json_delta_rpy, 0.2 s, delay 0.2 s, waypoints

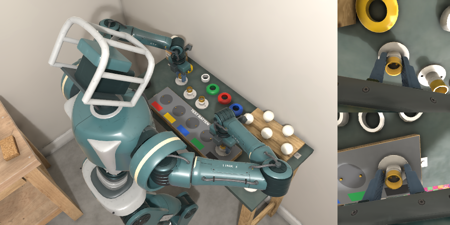R 349 -184 53, 1 0 -100, 3 -100 0, 40. L 489 241 25, 1 0 -100, 0 -100 0, 28. Base. Camera -130 -609 1195, 30 50 -81, 76 -64 -11

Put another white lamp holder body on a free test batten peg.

{"right": {"position": {"x": -1.4, "y": -1.9, "z": 22.5}, "rotation": {"roll": 0.2, "pitch": 0.4, "yaw": 0.0}}, "left": {"position": {"x": -2.0, "y": -1.9, "z": 19.1}, "rotation": {"roll": 0.1, "pitch": 0.4, "yaw": 0.0}, "grip": 0.19}, "base": {"forward": -0.3, "left": 0.0, "turn_left": 0.0}}
